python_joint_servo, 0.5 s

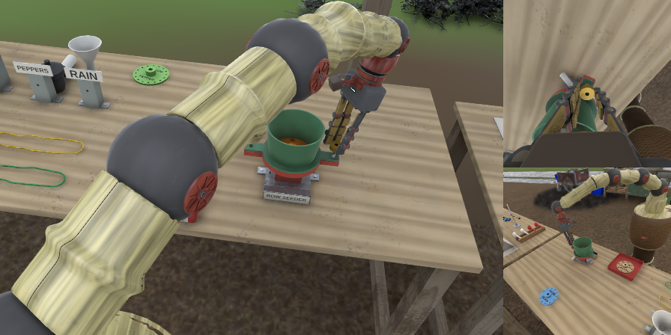R joints 36 62 11 40 6 78 30, 675 -438 134, -8 19 -98, -93 -37 0, 29. Torso joints 287. Camera -123 -202 829, 71 -3 -71, 1 -100 5
arm.servo_j([0.636, 1.082, 0.186, 0.696, 0.111, 1.354, 0.520])
arm.gripper.move(0.029)
torso.move(0.287)

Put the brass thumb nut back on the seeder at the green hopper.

arm.servo_j([0.633, 1.082, 0.188, 0.699, 0.104, 1.348, 0.526])
arm.gripper.move(0.000)
